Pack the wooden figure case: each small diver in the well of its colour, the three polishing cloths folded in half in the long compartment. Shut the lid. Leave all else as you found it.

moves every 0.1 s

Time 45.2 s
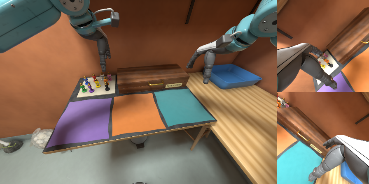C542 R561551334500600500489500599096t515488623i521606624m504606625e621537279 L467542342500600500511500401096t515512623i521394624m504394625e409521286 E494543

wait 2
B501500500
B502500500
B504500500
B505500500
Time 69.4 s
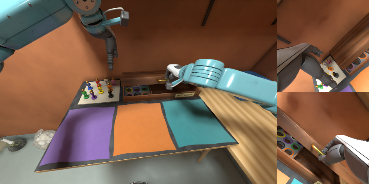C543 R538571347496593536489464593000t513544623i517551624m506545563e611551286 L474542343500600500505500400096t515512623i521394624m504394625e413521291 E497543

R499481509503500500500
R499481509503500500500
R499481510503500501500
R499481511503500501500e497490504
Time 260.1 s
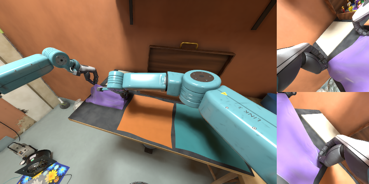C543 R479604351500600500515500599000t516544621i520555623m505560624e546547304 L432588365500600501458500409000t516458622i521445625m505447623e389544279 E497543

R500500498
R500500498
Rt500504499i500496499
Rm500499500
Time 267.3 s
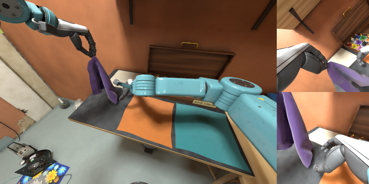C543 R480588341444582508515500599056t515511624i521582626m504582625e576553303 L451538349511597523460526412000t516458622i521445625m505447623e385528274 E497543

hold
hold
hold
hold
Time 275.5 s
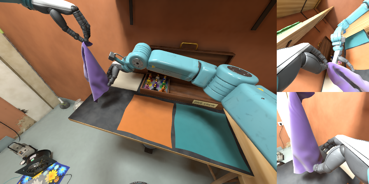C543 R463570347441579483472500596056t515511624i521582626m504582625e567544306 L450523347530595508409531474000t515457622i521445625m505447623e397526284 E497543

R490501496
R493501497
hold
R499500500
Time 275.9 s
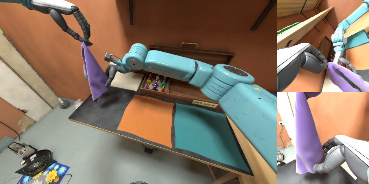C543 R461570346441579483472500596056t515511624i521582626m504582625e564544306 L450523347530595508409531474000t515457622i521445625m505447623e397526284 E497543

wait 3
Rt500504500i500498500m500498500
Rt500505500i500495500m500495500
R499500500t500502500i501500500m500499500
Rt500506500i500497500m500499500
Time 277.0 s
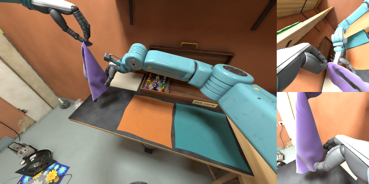C543 R460570346441579483472500596045t515517625i521577626m504578625e564544306 L450523347530595508409531474000t515457622i521445625m505447623e397526284 E497543

R499500499t500504500
Rt500505500i500494500m500495500
R499500500t500504500i500494500m500495500
R499500500t500504500m500495500
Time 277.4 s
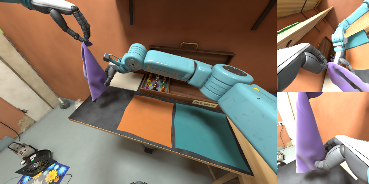C543 R460570346441579483472500596033t515522625i521569626m504571625e564544306 L450523347530595508409531474000t515457622i521445625m505447623e397526284 E497543

Rt500501500i500499500m500498500
Rt500506499i500496499m500499500
Rt501512497i500491498m500497499
Rt501516496i500489497m500495498
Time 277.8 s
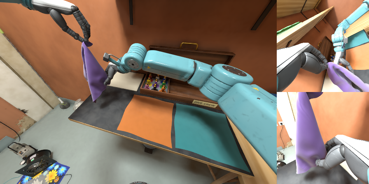C543 R460570346441579483472500596020t516531623i521563624m504568625e563543306 L450523347530595508409531474000t515457622i521445625m505447623e397526284 E497543

Rt501513497i500491498m500495499
Ri500495499m500496499
Rt500505499i500496499m500497500
Ri500497499m500497499
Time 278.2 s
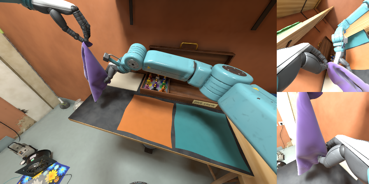C543 R460570346441579483472500596004t516541621i521556623m504563624e563544306 L450523347530595508409531474000t515457622i521445625m505447623e397526284 E497543

Rt500503500i500497500m500497500
Rt500504499i500496500m500497500
Rm500497500
Rt500505499i499495499m500497500
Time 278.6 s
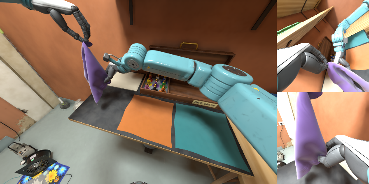C543 R460570346441579483472500596002t516541621i521555624m504560624e563544306 L450523347530595508409531474000t515457622i521445625m505447623e397526284 E497543

Rt500506498i499494498m500497500
Rt500507498
Ri500493498m500497500
hold
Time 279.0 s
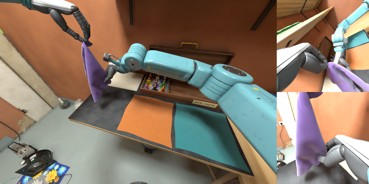C543 R460570346441579483472500596000t516541622i521555624m504558624e563544306 L450523347530595508409531474000t515457622i521445625m505447623e397526284 E497543

Rt501508497m500497499
Ri499492497
hold
hold
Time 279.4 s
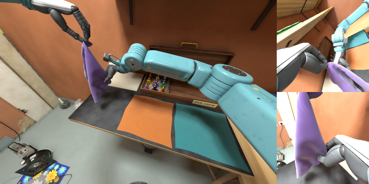C543 R460570346441579483472500596000t516541622i520555624m504557624e563544306 L450523347530595508409531474000t515457622i521445625m505447623e397526284 E497543

Rt501509497i500492497
R501499499
R503497498501501499500 L499502500500498500500
R506495498503503497500 L498502501500496500500
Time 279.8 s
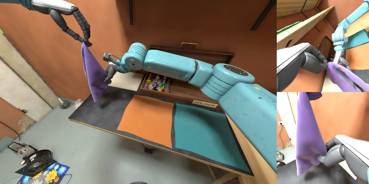C543 R461569345442580484473499596000t516541622i521555625m504557624e564543306 L449524347530595509409531473000t515457622i521445625m505447623e397526284 E497543

R508495497503504496500m500498499 L497502501501495499500
R509495496503504496500 L497502501501495499500
R509495496503504496500 L497502500501494499500
R510494496504504495500 L497501500501493499500
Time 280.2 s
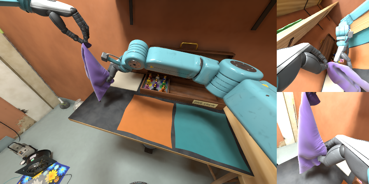C543 R464567344446583491478496598000t516541622i521555625m504557624e566540306 L448525347530594513412533466000t515457622i521445625m505447623e393528282 E497543

R511493496504504494500 L497502501501493499500
R511492496505505494500 L497503501501493499500
R512492495505505494500 L497504501501492498500
R512491495505505494500 L497504501501491498500
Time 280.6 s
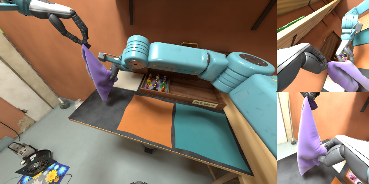C543 R470564343453588501485491598000t516541622i521555625m504557624e568535305 L447526348530594517417535457000t515457622i521445625m505447623e389530279 E497543

R512490495505506494500 L497504501501491499500
R512490495505506493500 L497505500501491499500
R512490495505506493500 L497505500502491498500
R512489495506506493500 L498505500502491498500
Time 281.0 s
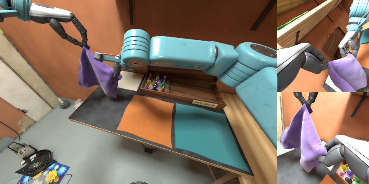C543 R475560341462592512492484598000t516541622i521555625m504557624e569529305 L446528349530593523424538447000t515457622i521445625m505447623e385532275 E497543

R512489495506506493500 L499506500501491498500e490501489
R512488495506506493500 L499506500501490499500
R511488495505507493500 L499506500501490499500
R510488495505507493500 L500506500502491498500
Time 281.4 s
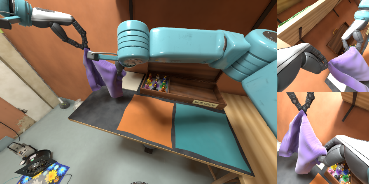C543 R480554339472593523500476597000t516541622i521555625m504557624e568523303 L445530349528592529433540437000t515457622i521445625m505447623e381532270 E497543

R510488495506506493500 L499507500501491498500
R510488496506506493500 L500508500501491499500
R509488496505506493500 L500508500501490499500
R508488496505506493500 L501507500501491499500
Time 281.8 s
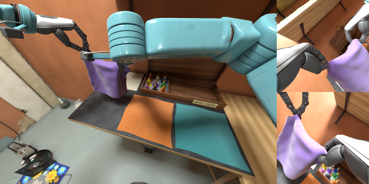C543 R485549338484593532505468595000t516541622i521555625m504557624e565517302 L445533349525591534443542430000t515457622i521445625m505447623e379533267 E497543

R508488496505506493500 L501507500501491499500
R507489496505506494500 L502507500501492499500
R507489497505505494500 L502507499501492498500
R506490497504505494500 L502507499501493498500
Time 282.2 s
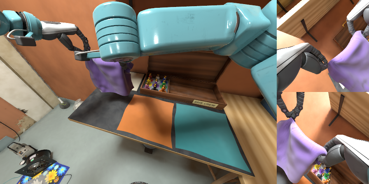C543 R488544337495592540509461591000t516541622i521555625m504557624e562512300 L446536349523589538453545424000t515457622i521445625m505447623e377534265 E497543

R505491497504505495500e494484493 L502507500501493499500
R504491498504504496500e494483492 L502506500501494499500
R504491498504504496500e495484492 L502505499501494499500
R503493498503503496500e494486492 L502505499501495500500
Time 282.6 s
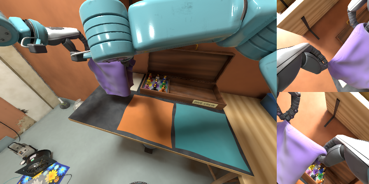C543 R491541336503589545512455588000t516541622i521555625m504557624e559506297 L447539349521589542460546421000t515457622i521445625m505447623e377535265 E497543

R502494499502503496500e495488493 L502504500501496500500
R502495500e496492495 L502503500501497499500
R501497500501501499500e499495497
hold
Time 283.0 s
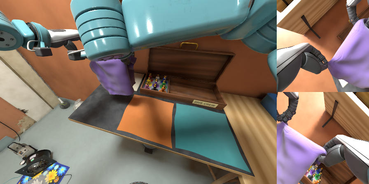C543 R491539336507588547513453587000t516541622i521555625m504557624e558502295 L447539349520588543464548420000t515457622i521445625m505447623e377535265 E497543

R500501500
hold
hold
hold
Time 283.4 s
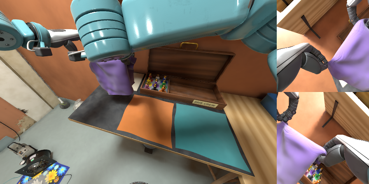C543 R491539336507588547513453587000t516541622i521555625m504557624e558502295 L447539349520588543463548420000t515457622i521445625m505447623e377535264 E497543

hold
hold
hold
hold
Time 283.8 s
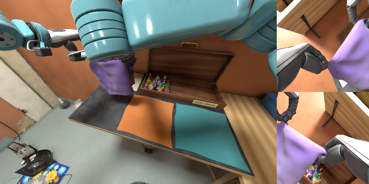C543 R491539336507588547513453587000t516541622i521555625m504557624e558502295 L447539349520588543463548420000t515457622i521445625m505447623e377535264 E497543

hold
hold
R503500500 L503499499499500500500
R507500500500500499500 L507499498
